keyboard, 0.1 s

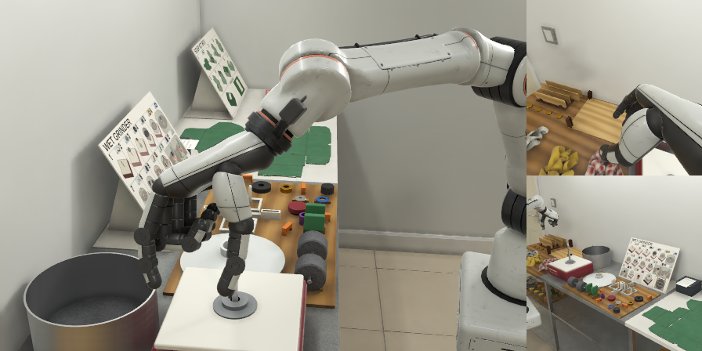R -86 428 642, -7 90 -43, -99 -1 14, 44, tips 21 21 177, 21 112 178, 9 62 106, -14 57 94, -31 55 84. Base. Camera 1541, 0 41 91, 100 -1 0

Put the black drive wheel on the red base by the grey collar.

> d2 f3 w26 e2
